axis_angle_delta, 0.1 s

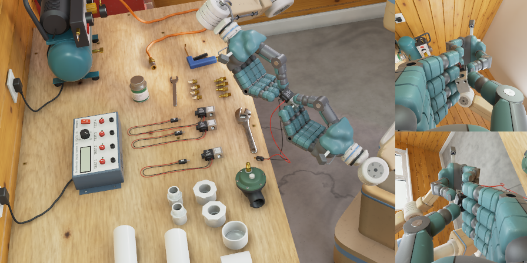R 553 -258 1212, 6 81 -59, 24 -58 -78, 2, tips 0 -15 178, 43 13 183, 14 13 183, -14 13 183, -43 13 183. L 565 -191 1169, -3 -90 43, -24 42 87, 12, tips 0 24 179, 43 -14 183, 14 -14 183, -14 -14 183, -43 -14 183. Camera 1690 514 2359, -52 -51 -69, -61 78 -11

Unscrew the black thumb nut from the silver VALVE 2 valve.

right position: -0.1 0.1 -0.1; rotation: -0.02 -0.87 0.49 24.7; gripper: 0.0; thumb: 0.0 0.8 -0.3; index: 0.0 -0.4 -0.1; middle: 0.0 -0.4 -0.1; ring: 0.0 -0.4 -0.1; little: 0.0 -0.4 -0.1
left position: -0.1 -0.2 0.2; rotation: -0.55 0.50 -0.67 0.2; gripper: 0.0; thumb: 0.0 -3.3 -1.6; index: 0.0 1.5 -0.6; middle: 0.0 1.7 -0.7; ring: 0.0 1.9 -0.9; little: 0.0 1.5 -0.6
